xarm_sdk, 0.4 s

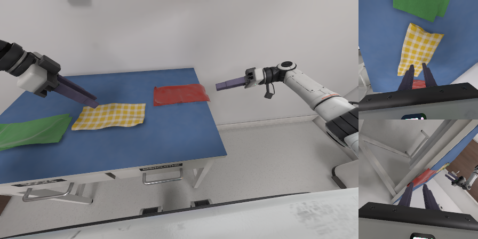R 602 -254 788, 20 91 -36, -57 40 72, 32. L 502 259 848, 19 -38 -90, 90 44 0, 28. Base. Head -7 52. Camera 145 -9 1149, 62 -7 -78, -12 -99 0
right.set_servo_cartesian([601.8, -254.4, 788.3, 116.4, 36.8, -175.6])
right.set_gripper_position(214)
left.set_servo_cartesian([501.9, 259.1, 848.5, 179.8, 25.5, 116.3])
left.set_gripper_position(187)
base.move(0.0, 0.0, 0.0)
head.move(-6.9, 51.6)

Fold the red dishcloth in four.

right.set_servo_cartesian([590.1, -251.4, 777.8, 106.4, 24.6, -188.0])
right.set_gripper_position(234)
left.set_servo_cartesian([486.6, 277.4, 849.9, 180.1, 25.0, 106.8])
left.set_gripper_position(207)
base.move(-0.1, 0.0, 0.0)
head.move(-6.8, 51.6)
